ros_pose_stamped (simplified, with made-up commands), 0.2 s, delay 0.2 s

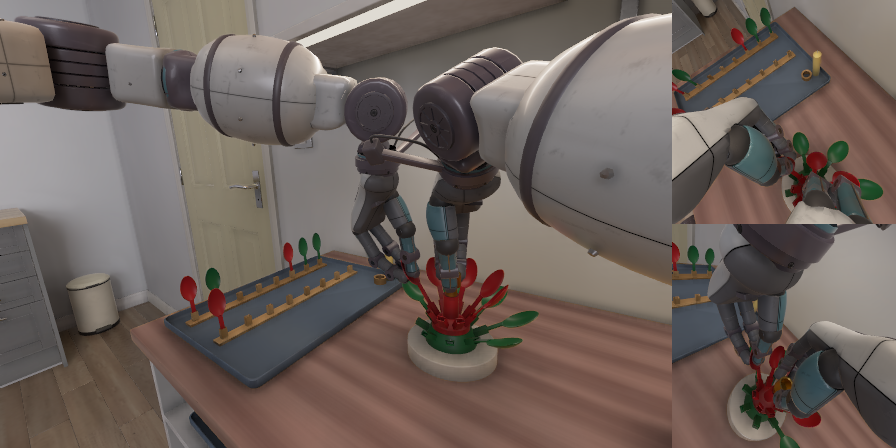R 784 50 133, 0 0 -100, 93 37 1, 17, tips 21 38 153, 33 75 155, 9 78 154. L 782 123 126, 9 -49 -87, -9 -87 48, 0, tips 22 -50 152, 34 -63 155, 10 -63 154. Base. Camera 348 -147 323, 70 68 -23, 68 -73 -7
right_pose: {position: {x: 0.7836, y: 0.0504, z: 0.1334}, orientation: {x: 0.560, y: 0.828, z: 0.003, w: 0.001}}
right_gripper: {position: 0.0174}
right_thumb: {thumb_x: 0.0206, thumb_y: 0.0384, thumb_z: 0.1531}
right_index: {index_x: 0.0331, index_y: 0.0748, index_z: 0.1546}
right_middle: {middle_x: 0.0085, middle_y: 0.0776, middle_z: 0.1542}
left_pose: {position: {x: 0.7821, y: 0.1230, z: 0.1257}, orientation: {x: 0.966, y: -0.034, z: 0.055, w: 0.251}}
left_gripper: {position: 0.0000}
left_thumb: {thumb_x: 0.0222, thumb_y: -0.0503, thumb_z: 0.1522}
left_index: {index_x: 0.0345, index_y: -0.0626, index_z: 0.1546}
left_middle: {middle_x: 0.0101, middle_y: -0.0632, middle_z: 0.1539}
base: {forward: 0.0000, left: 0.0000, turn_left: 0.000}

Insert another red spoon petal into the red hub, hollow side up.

right_pose: {position: {x: 0.7841, y: 0.0519, z: 0.1295}, orientation: {x: 0.559, y: 0.829, z: 0.001, w: -0.001}}
right_gripper: {position: 0.0020}
right_thumb: {thumb_x: 0.0214, thumb_y: 0.0537, thumb_z: 0.1490}
right_index: {index_x: 0.0327, index_y: 0.0690, index_z: 0.1527}
right_middle: {middle_x: 0.0083, middle_y: 0.0708, middle_z: 0.1521}
left_pose: {position: {x: 0.7827, y: 0.1168, z: 0.1146}, orientation: {x: 0.966, y: -0.035, z: 0.053, w: 0.251}}
left_gripper: {position: 0.0003}
left_thumb: {thumb_x: 0.0247, thumb_y: -0.0723, thumb_z: 0.1429}
left_index: {index_x: 0.0304, index_y: -0.0507, index_z: 0.1494}
left_middle: {middle_x: 0.0080, middle_y: -0.0529, middle_z: 0.1487}
base: {forward: 0.0000, left: -0.0001, turn_left: 0.000}
